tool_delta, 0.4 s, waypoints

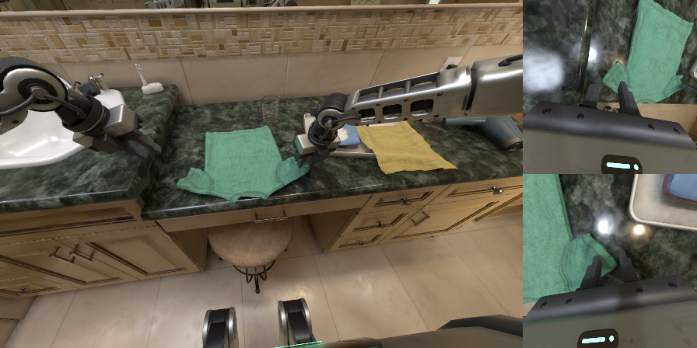R 143 402 414, -7 97 25, 96 0 28, 31. L -279 295 342, 25 90 35, 95 -30 11, 31. Base. Head -6 48. Camera 433, 0 74 67, 100 0 0

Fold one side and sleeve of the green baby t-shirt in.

R494500515500500500500 L500500500 B500500500 E500499
